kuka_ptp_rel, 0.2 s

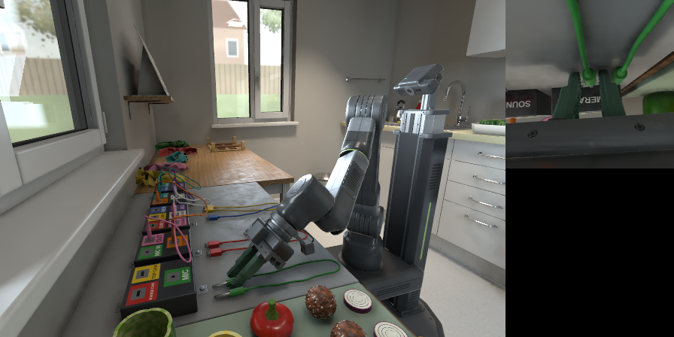R joints -39 29 88 -53 31 -107, 628 289 765, 74 6 -67, -8 100 0, 19. Torso joints 96. Base. Camera 712 714 1103, -27 -93 -25, -96 28 -2

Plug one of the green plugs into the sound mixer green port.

PTP_REL {A1 0.09, A2 -0.05, A3 0.05, A4 0.03, A5 -0.06, A6 -0.08}
GRIP(0.0)
